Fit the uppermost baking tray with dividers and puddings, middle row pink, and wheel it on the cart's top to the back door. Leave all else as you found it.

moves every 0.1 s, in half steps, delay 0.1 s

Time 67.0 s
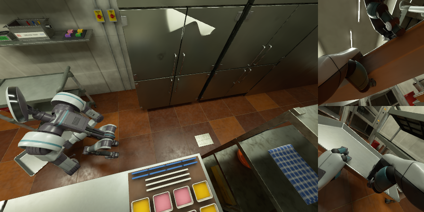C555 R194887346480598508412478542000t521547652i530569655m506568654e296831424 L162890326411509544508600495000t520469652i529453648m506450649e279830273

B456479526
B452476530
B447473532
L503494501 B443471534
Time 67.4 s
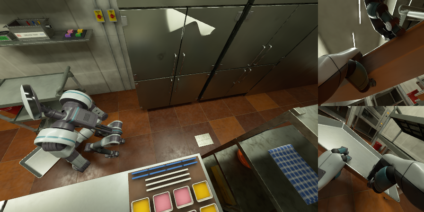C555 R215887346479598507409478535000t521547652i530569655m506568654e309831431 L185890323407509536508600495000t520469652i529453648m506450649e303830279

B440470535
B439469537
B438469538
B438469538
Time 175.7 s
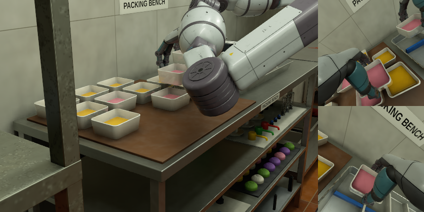C519 R532586695499600501419498559098t522499653i530617654m505618655e663530714 L519586618500600500580500440098t521501654i530382655m506382654e532570490

R594500550498502499500e598484515 L547498582501502503500
R592498549e598482510 L547498582
R592496549e597480508 L547496582
R594500550e597480503 L549500583
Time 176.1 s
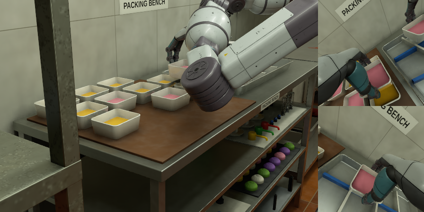C519 R552586707499600501419498559098t522499653i530617654m505618655e685527718 L529586636499600500580501440098t521501654i530382655m506382654e533574510

R594498550e597478499 L546498584
R591494551e599472493 L546496584
R592502549498502499500e593474488 L548502580
R591504546e590474485 L549506583
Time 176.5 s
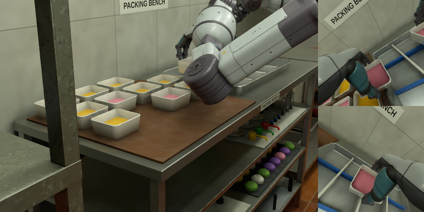C519 R573587718499600501419499559098t522499653i530617654m505618655e707522718 L539587654500600500580500440098t521501654i530382655m506382654e535576531

R591510546e584476482 L549512583502502501500
R584516543e578478482 L545518576
R552510527 L528512547
R516500509 L508500517
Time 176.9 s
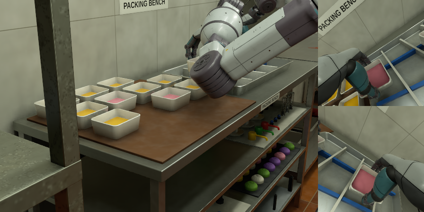C519 R591590728499600500420499560098t522499653i530617654m505618655e726517714 L549590671500600500579500439098t522501654i530382655m506382654e541577549

R497494497501500498500
R496496494
hold
hold
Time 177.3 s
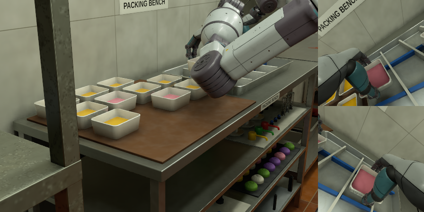C519 R591589728500600501420499560098t522499653i530617654m505618655e727516714 L549590672499600500579501439098t521501654i530382655m506382654e542577550

hold
hold
hold
L500498496
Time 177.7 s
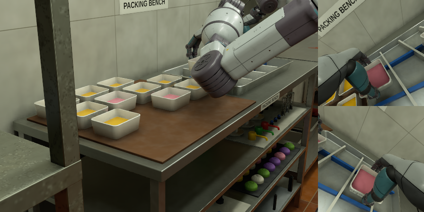C519 R592590728500600500420500560098t522499653i530617654m505618655e727516714 L549590672499600500579501439098t522501654i530382655m506382654e542577550

hold
L501496498
hold
hold
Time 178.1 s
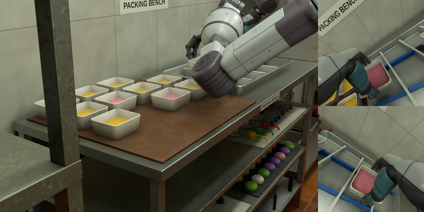C519 R592590728500600501420500560098t522499653i530617654m505618655e727516714 L549590672499600501579501439098t521501654i530382655m506382654e542578550

R503514499 L517516501
R503532497502500501500 L530534500502502501500
R505544498t501538499m501488500 L526546500e512518488
R503542499 L508542501
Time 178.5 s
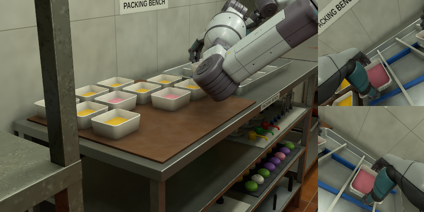C519 R592595728500600501420499560098t522499653i530617654m505618655e727517714 L553596672499600501579501438098t521501654i530383655m506382654e544580550

R500540500 L500540500
R499538497 L499540497
R498526499 L498526499
R500516500 L501518498
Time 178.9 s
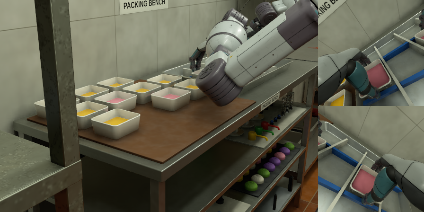C519 R592603728500600501420499560098t521499653i530617654m506618655e726520714 L553604672499600501579501438098t521501654i530382655m506382654e546583547

R503508499
hold
L501506498
hold
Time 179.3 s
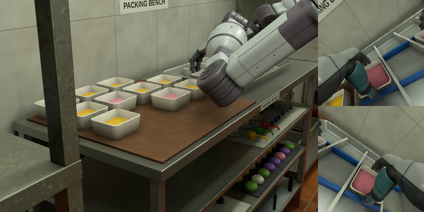C519 R592605728499600502420498560098t521500653i530617654m506618655e726521714 L553606672499600501579501439098t521501654i530382655m506382654e547583546

R500498500500500500500 L500498500500500500500
hold
hold
hold
